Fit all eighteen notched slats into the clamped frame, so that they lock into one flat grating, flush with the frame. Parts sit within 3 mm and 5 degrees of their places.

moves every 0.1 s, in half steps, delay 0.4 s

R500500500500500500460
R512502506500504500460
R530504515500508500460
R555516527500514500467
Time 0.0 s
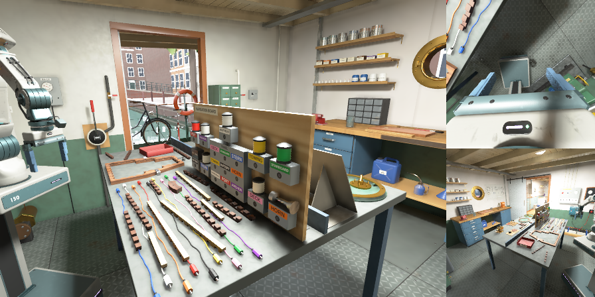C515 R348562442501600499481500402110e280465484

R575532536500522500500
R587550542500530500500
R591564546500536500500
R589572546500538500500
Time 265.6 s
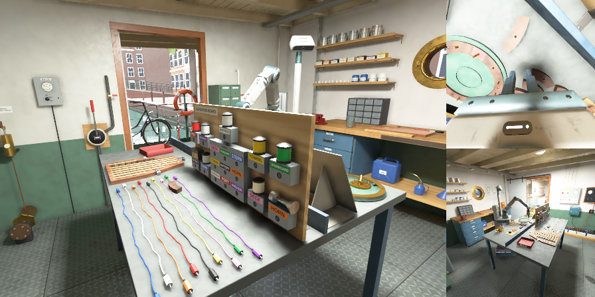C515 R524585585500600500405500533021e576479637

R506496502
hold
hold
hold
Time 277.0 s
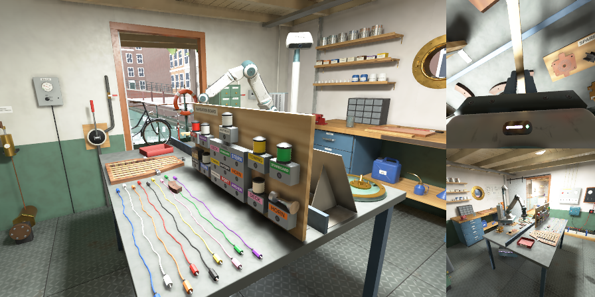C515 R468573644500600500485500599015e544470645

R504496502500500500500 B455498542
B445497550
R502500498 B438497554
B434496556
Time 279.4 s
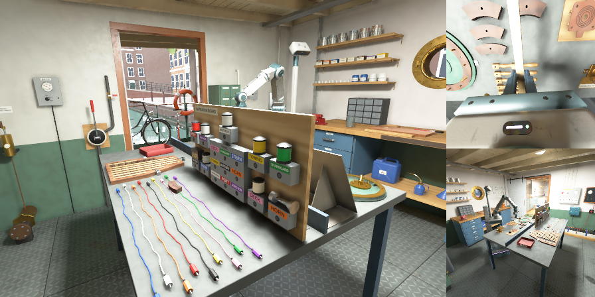C515 R532573662500600500443500582015e599470696

R502500500 B452497553
B449497557
B447497558
B444496562
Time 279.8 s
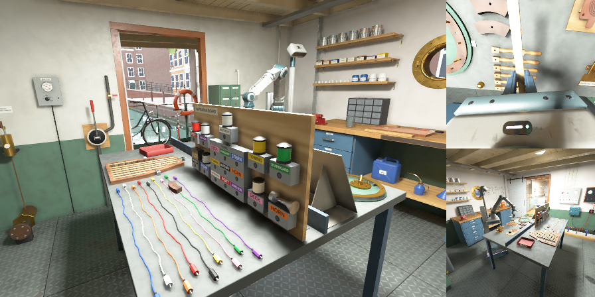C515 R548573668500600500432500573015e609470710

B441496566
B439496569
B437496570
B434495574
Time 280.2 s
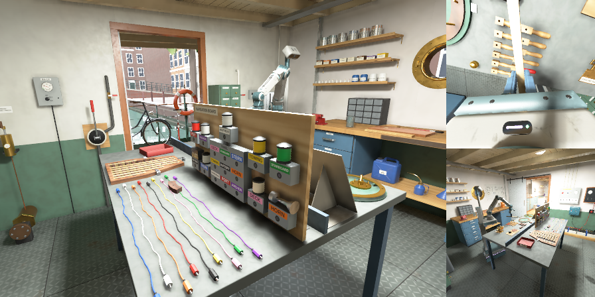C515 R565573677500600500422500562015e619470730

B432495576
B430495579
R500498500 B429495580
B427494583
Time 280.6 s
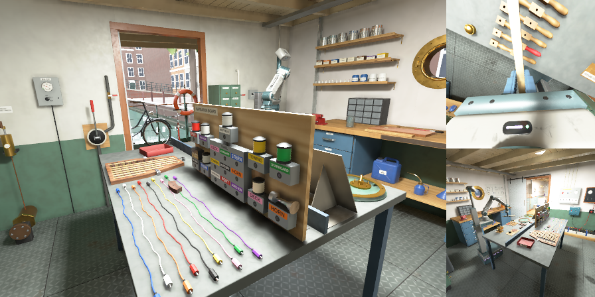C515 R587573695500600500410500543015e627470756

B426494585
B424494586
B423494586
B423493588
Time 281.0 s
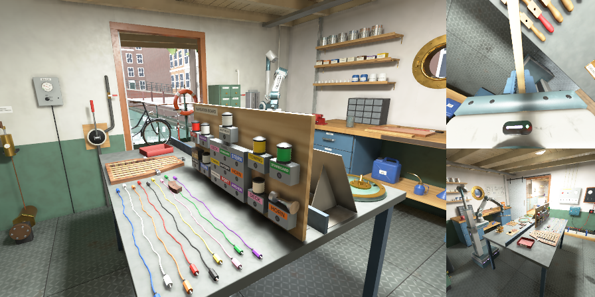C515 R604573719500600500402500520015e630470787

B422493589
B421493589
B421493588
B421493590
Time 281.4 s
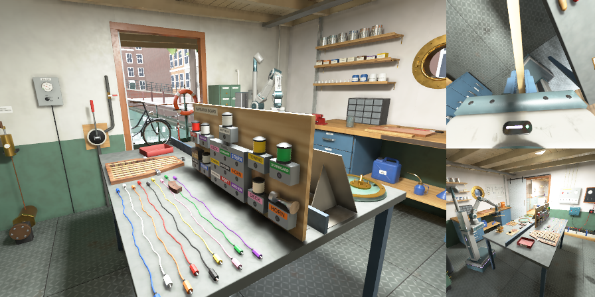C515 R616573749500600500400500495015e624470820

B421493589
B421493588
B421493588
B422493587
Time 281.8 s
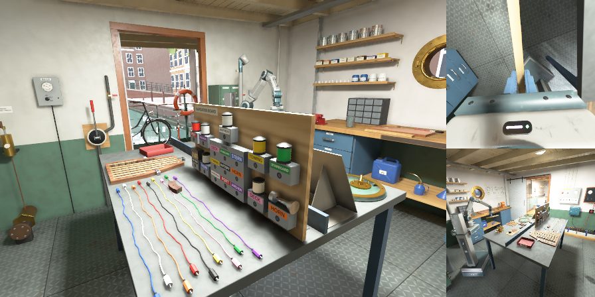C515 R621572778500600500404500472015e610470853

B423493586
B424493585
B425494583
B426494581
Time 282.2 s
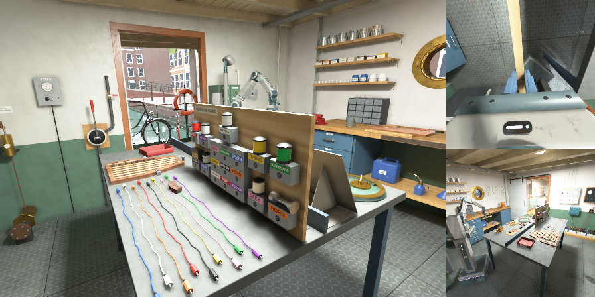C515 R617573815500600500417500445015e587470880

B427494579
B429494579
B431495575
B433495573
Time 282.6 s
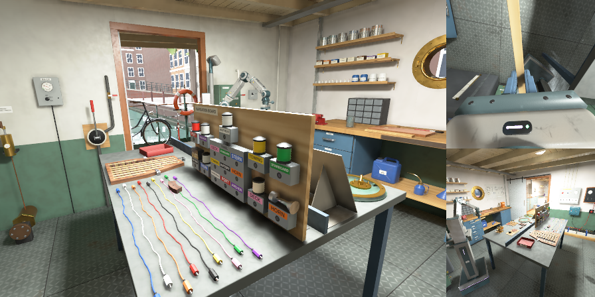C515 R605572845500600500434500425015e559470900

B434496570
R500500498 B436496569
B439496566
B442497565
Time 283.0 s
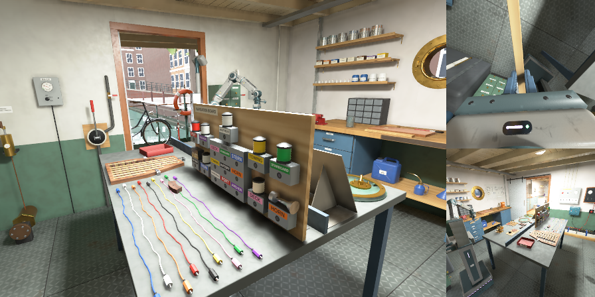C515 R587573869500600500453500412015e529470912

B445497561
B447497557
B450498556
B453498551
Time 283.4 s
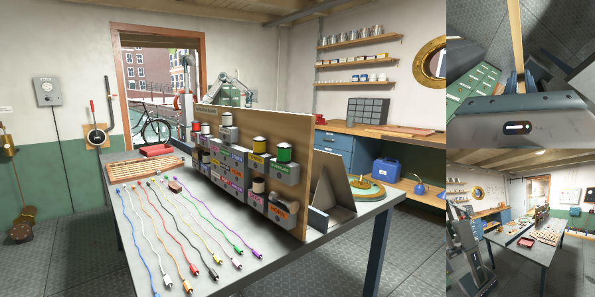C515 R566573885500600500473500404015e500470915

B456498548
B459498546
B462499541
R502500498 B465499537
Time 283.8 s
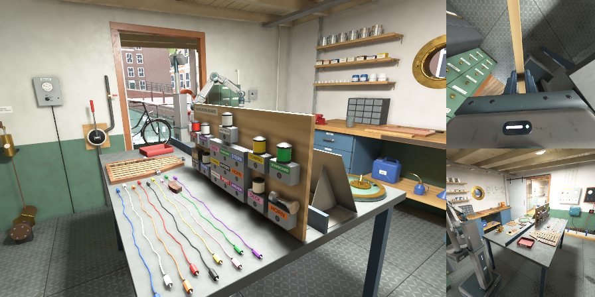C515 R547572896500600500490500401015e476470914

B469499533
B473499530
B476500525
B479500521
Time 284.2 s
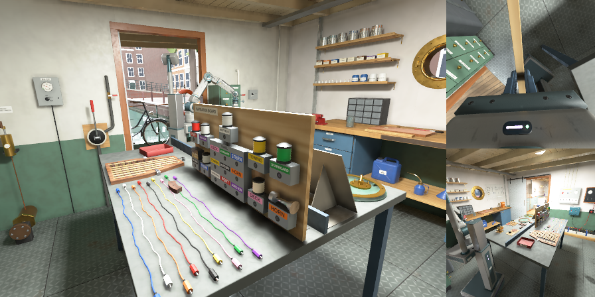C515 R531573901500600500503500400015e458470910

B483500518
R500500498 B487500516
B491500512
B495500508
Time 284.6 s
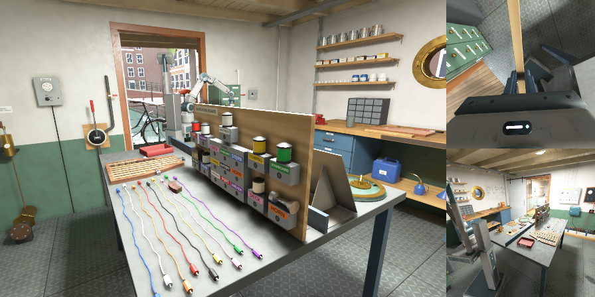C515 R521573903500600500512500401015e446470905

hold
hold
hold
hold
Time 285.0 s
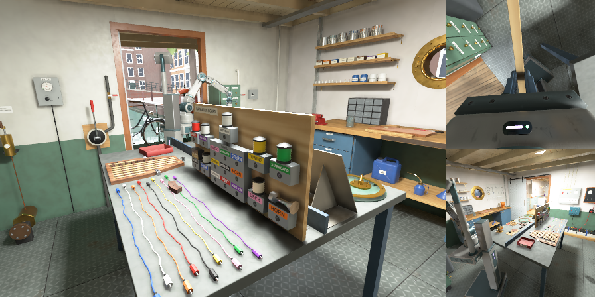C515 R516573903500600500516500401015e440470902

hold
B499500499
B495500495
B487500488
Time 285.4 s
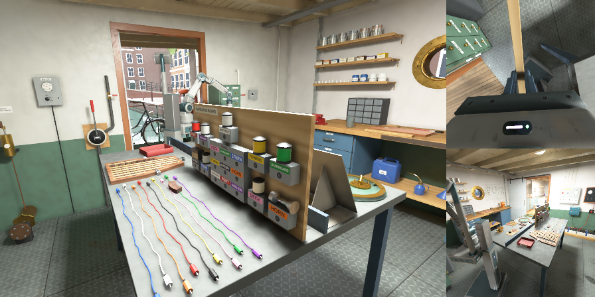C515 R516573904500600500516500401015e440470902

B478500479
B469501470
R500498496 B461502462
B454502457
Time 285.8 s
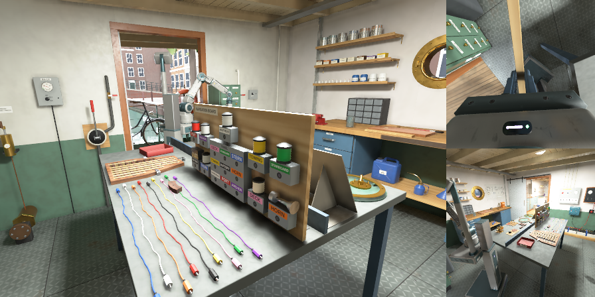C515 R516573903500600500516500401015e440470902

B448503453
B442503448
B436504443
B432504442
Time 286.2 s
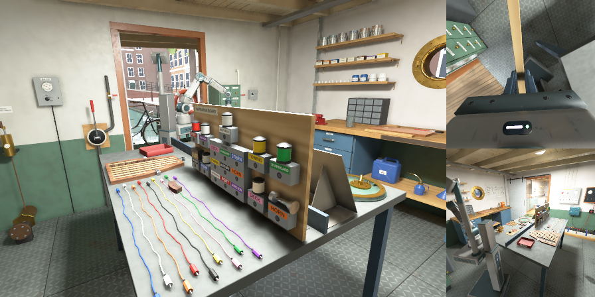C515 R512573881500600500508500400015e437470889

R498498498 B429505439
B427505438
B425505437
B425505438
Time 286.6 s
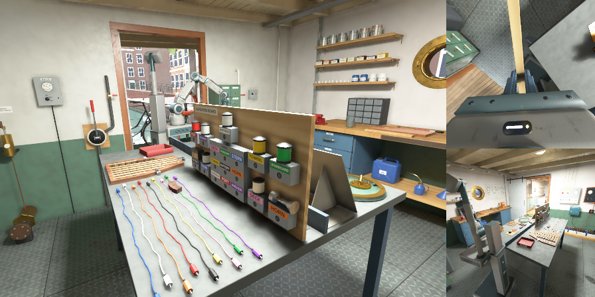C515 R503573849500600500495500400015e428470863

R498500500 B426505438
R500500500 B428505440
B430505443
B434504447
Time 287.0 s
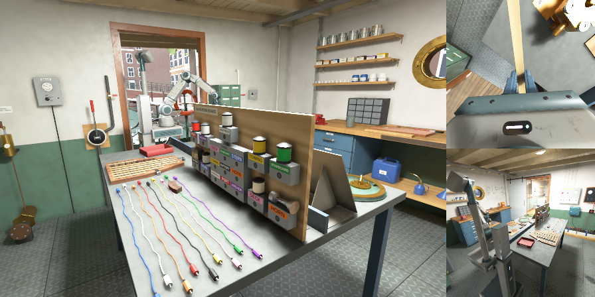C515 R480573799500600500475500403015e412470832

B439504451
B445503456
B451503460
R500500502 B458502467
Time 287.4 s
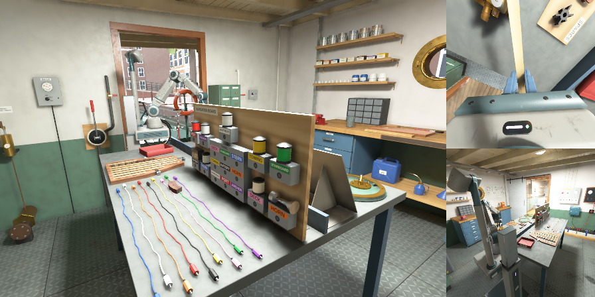C515 R452573761500600500458500409015e391470805

B466502473
B474501480
R504500502 B482501487
B491501494
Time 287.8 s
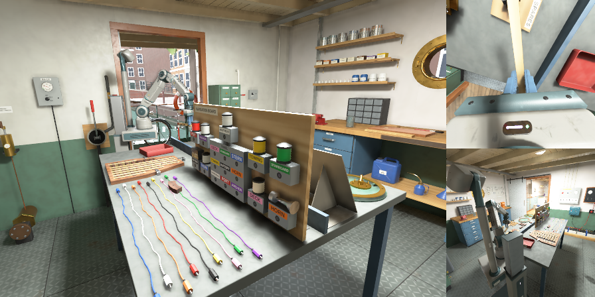C515 R426573736500600500447500415015e371470787

hold
hold
hold
hold
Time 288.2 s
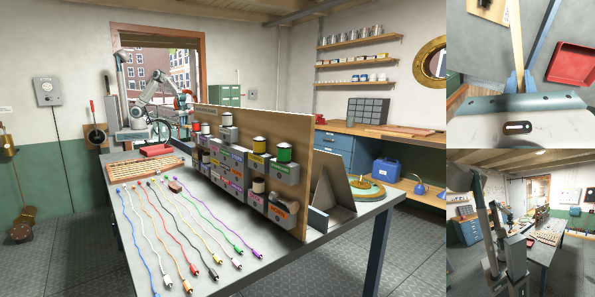C515 R415573727500600500442500418015e360470779

hold
R500500502
hold
hold
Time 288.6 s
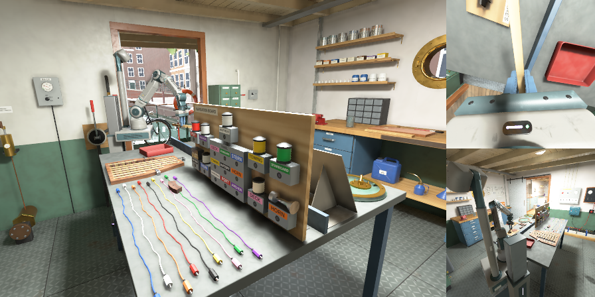C515 R415573727500600500442500418015e359470779

hold
R498500496500502500500 B500500500
R488500480500508500500
R477502457500516500500
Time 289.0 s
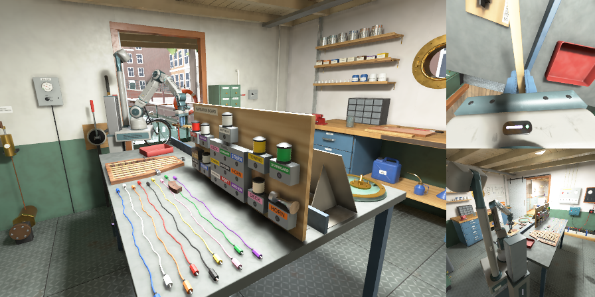C515 R414573727500600500442500418015e359470779

R462506431500528500500
R450512411500538500500
R443520397500548500500
R441526391500554500500
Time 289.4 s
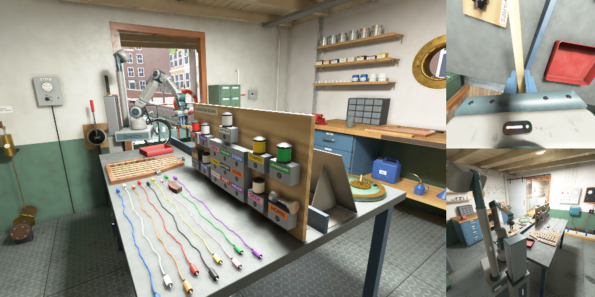C515 R413573724500600500439500421015e359470778

R441530391498556500500
R441534391498558500500
R441538394500560500500
R443540395500560500500e528552431
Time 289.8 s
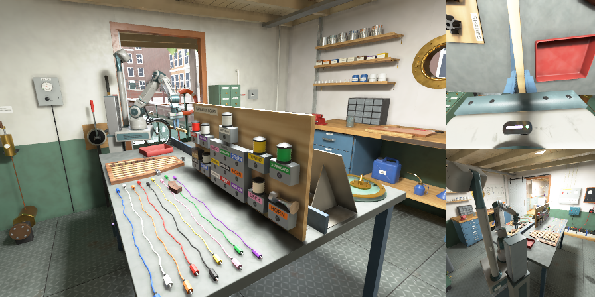C515 R403576705500600500419500441015e361472770

R443540397498560500500
R444540399498560500500
R444538399498560500500
R443538397500558500500
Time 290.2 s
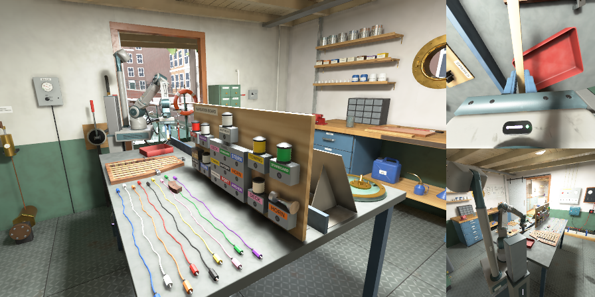C515 R392582685500600500403500475015e367479757

R443538397500558500500
R441536392500560500500
R441532391498558500500
R439528390498556500500
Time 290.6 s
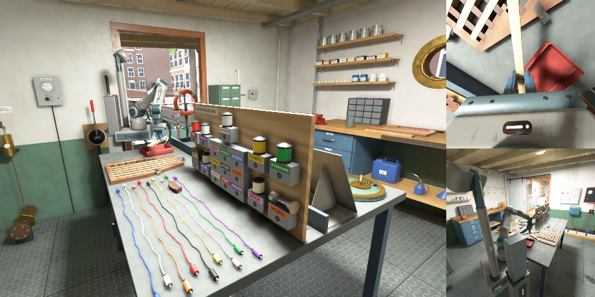C515 R380591661500600500403500523015e370491741

R439520390498552500500
R443516395498548500500
R452518411498540500500
R464522433500530500500
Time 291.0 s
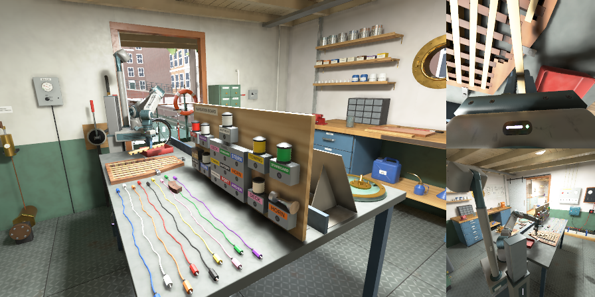C515 R369598642500600501417500556015e368505723

R479524461500518500500
R492526486
R502522500e506516500
R502514502
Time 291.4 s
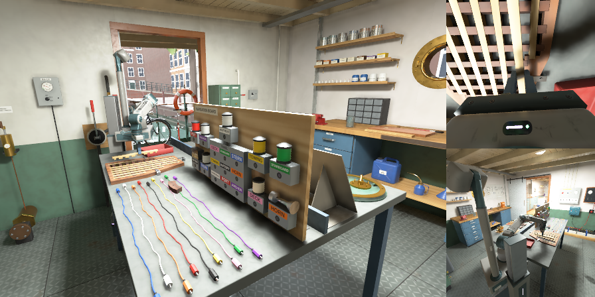C515 R357603619500600500443500583015e358519705

hold
R498502500
hold
R500500500
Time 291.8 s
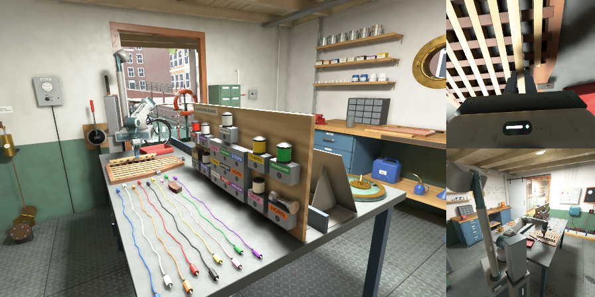C515 R355608616500600500448500585015e354526700

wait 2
R500500502
R498502502
R496506500
R494508500
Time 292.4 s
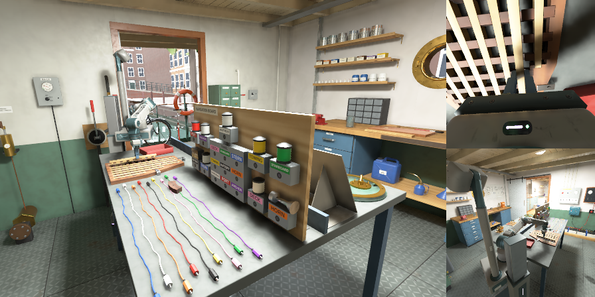C515 R355608615500600500448500585015e354527700

R494508500500498500500
R494508500
R494508500
R496510500
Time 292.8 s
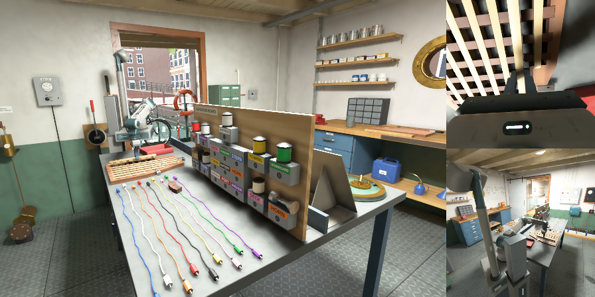C515 R355609616500600500448500585015e354527700

R498510500
R500512500
R500512500
R500512500
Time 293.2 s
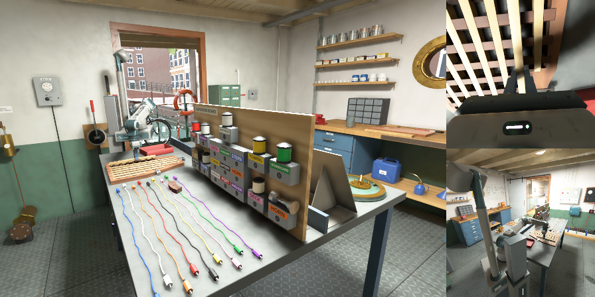C515 R353611615500600500447500585015e354528700

R500512500
R500512502
R500510502
R500510500
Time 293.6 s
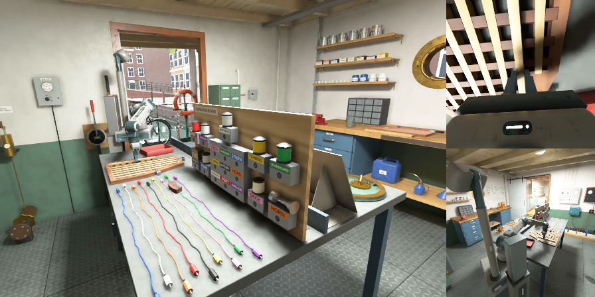C515 R353614615500600500447500585015e354529700

R500512500
R500512500
R500510500
R500500500
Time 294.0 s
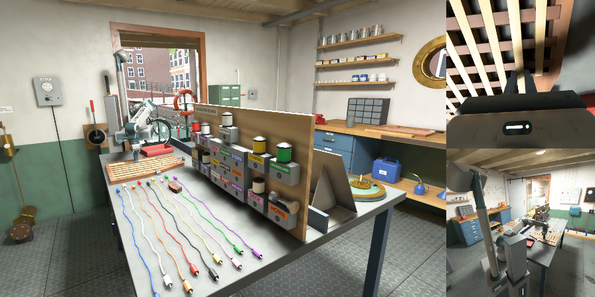C515 R353616616500600500447500585015e354531699

hold
hold
hold
hold
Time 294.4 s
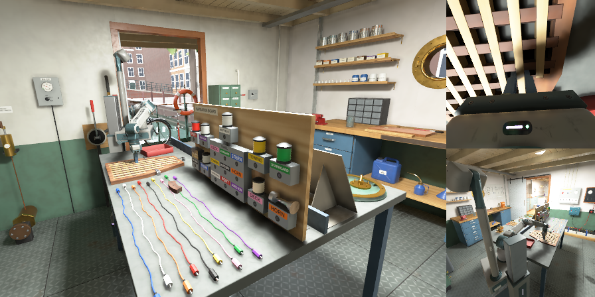C515 R353617615500600500447500585015e353531699

hold
R502500500500500500510
R502500500500500500503
R500488500
R498464502
R500434500498500500540
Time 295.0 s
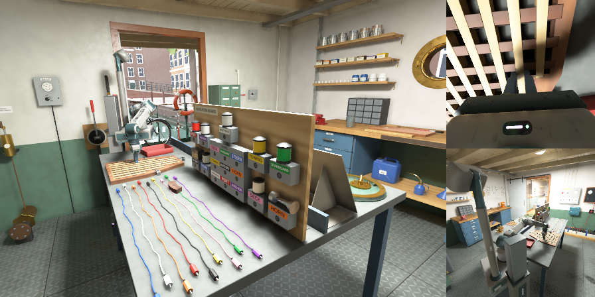C515 R353617615500600500447500585015e353531699

R502404500500500500540
R500382502500500500540
R498370502500500500521
R498366502e490442516
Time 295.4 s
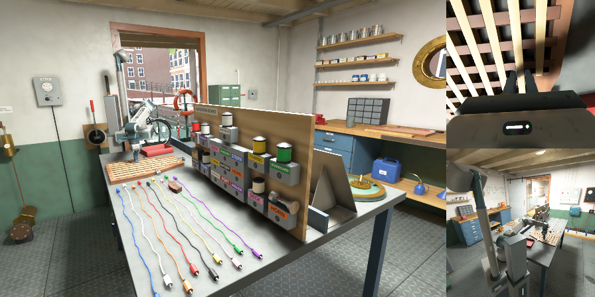C515 R353614615500600500447500585018e353530699

R500366504e486448514
R500376506e484452512
R498390508e482458510
R496414510e486466510
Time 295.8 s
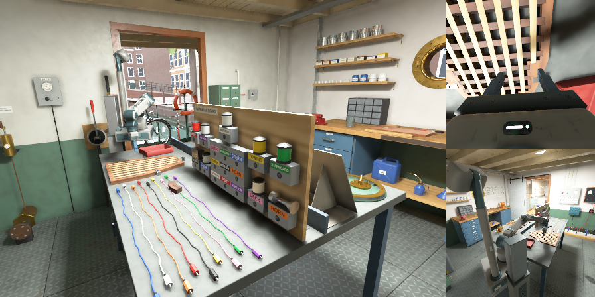C515 R353592616500600500447500585080e352517702

R496442510e492474510
R496466510e498482508
R498482508
R498492508
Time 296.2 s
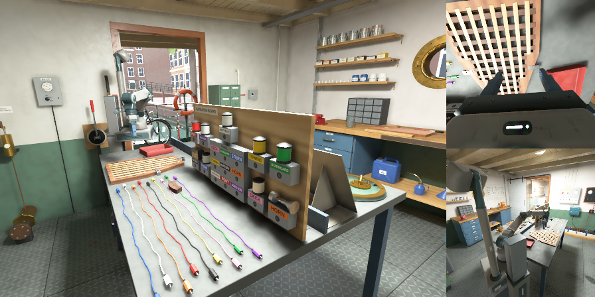C515 R353566617500600500447500585079e349507705

R500498504
hold
hold
hold
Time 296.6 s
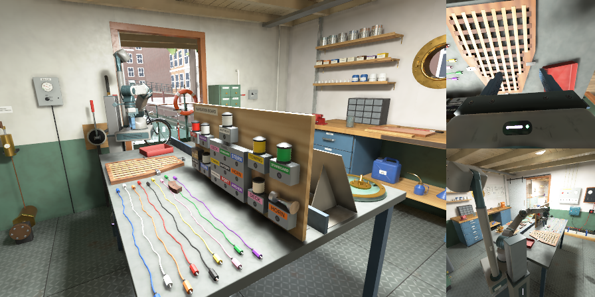C515 R352558619500600500447500585079e349502707

hold
hold
hold
hold
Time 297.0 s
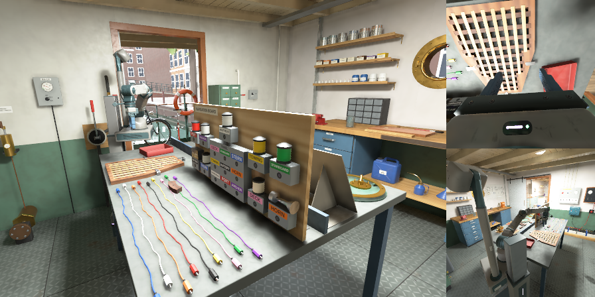C515 R352557619500600500447500585079e349502707

hold
hold
hold
hold
